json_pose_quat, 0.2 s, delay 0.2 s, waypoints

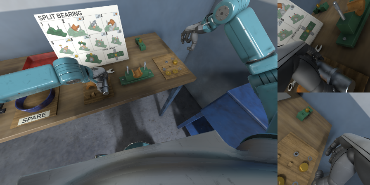R 587 -367 142, 0 0 -100, 100 3 0, 28, tips 16 17 107, 16 76 108, 6 44 74. L 502 111 38, 0 0 -100, -94 33 0, 51, tips 13 -2 124, 15 -92 126, 6 -44 74. Base. Camera 156 -14 448, 52 -11 -85, -20 -98 0
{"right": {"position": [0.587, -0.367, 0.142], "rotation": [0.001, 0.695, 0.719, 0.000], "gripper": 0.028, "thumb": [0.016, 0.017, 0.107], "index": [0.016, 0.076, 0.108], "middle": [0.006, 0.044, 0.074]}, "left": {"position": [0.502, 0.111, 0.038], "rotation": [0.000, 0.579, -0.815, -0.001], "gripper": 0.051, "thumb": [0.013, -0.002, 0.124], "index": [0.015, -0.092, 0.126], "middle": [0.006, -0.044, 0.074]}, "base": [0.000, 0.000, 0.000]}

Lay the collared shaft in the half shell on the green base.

{"right": {"position": [0.587, -0.367, 0.143], "rotation": [0.000, 0.695, 0.719, 0.002], "middle": [0.006, 0.043, 0.074]}, "left": {"position": [0.502, 0.110, 0.039], "rotation": [-0.002, 0.586, -0.810, 0.000], "gripper": 0.033, "thumb": [0.016, -0.036, 0.122], "index": [0.018, -0.055, 0.121], "middle": [0.006, -0.044, 0.070]}}
